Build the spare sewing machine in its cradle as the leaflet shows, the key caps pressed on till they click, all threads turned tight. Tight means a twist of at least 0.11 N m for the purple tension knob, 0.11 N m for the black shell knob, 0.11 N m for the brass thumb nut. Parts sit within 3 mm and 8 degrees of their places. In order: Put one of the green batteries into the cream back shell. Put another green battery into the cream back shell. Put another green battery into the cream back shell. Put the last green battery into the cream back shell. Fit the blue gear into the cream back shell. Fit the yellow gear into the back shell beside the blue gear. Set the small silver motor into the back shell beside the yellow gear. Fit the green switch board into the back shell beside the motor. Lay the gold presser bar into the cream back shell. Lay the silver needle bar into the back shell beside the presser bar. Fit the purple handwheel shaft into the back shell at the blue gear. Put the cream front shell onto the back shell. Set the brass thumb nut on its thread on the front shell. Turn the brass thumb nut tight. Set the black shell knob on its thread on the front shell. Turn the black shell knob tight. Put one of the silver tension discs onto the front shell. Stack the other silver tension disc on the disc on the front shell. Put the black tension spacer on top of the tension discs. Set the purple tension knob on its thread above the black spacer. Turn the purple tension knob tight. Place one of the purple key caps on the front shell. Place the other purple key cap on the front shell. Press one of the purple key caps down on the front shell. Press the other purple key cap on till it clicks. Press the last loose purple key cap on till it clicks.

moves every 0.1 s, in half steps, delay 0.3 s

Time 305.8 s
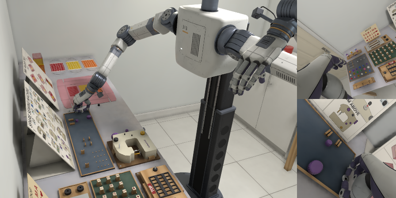C528 R406709599493598517409501458005t518532607i519560608m506544565r490541558l478541552e467613659 L566578430500600500585500553096t515512623i521394624m504394625r487393622l472396602e643589452

R548426423499502498500
R554424416499504498500
R562434407497506499500e483510471
R568450400496506500500e482524455
R570474396495508498500e482542439
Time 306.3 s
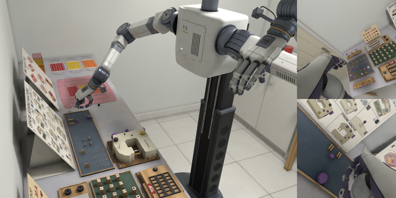C528 R414695587494598516409501459006t518532607i519560608m506545564r490541558l478541552e466610659 L567578430500600500585500553096t515512623i521394624m504394625r487393622l472396602e643589452

R570492396494510496500e487554426
R573500393494512496500e490560415
R572500391495512498500e495560408
R572502391495512498500e501560401
R571502394493512499500e508556397
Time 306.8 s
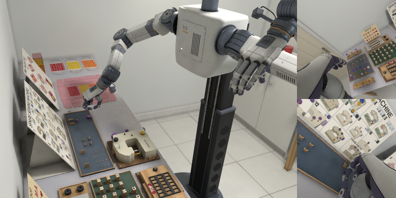C528 R431686562496599512406500466006t518532607i519560608m506545564r490541558l478541552e462621644 L567578430500600500585500553096t515512623i521394624m504394625r487393622l472396602e643589452

R573500393493510499500e514550396
R573500393492510497500e520546391
R573502393492512497500e528540389
R572504395493514499500e535536388
R569514402495512498500e539530397
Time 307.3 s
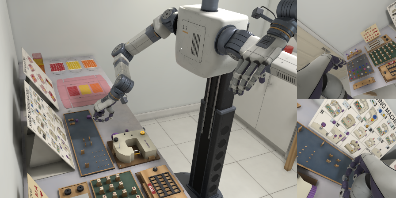C528 R450686535498600507403500475006t518532607i519560608m506545564r490541558l478541552e465634618 L566578430500600500585500553096t515512623i521394624m504394625r487393622l472396602e643589452

R562524410495508498500e543526408
R545530434496506500500e538520433
R528530459496504500500
R513520482
hold
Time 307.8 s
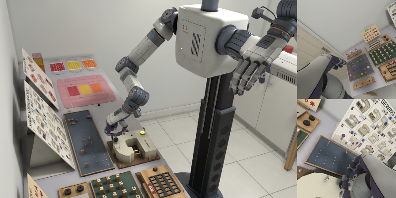C528 R466690510500600502401500484006t518532607i519560608m506545564r490541558l478541552e474641594 L567578430500600500585500553096t515512623i521394624m504394625r487393622l472396602e643589452

hold
hold
hold
R497502499
R496506500500502500500
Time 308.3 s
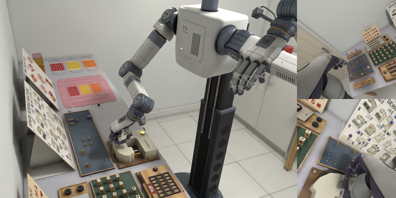C528 R469693507500600500401500486006t518532607i519560608m506545564r490541558l478541552e476642592 L566578430500600500585500553096t515512623i521394624m504394625r487393622l472396602e643589452

R496510500
R497512499
R497514499
R498512501
R498512501
R498514501
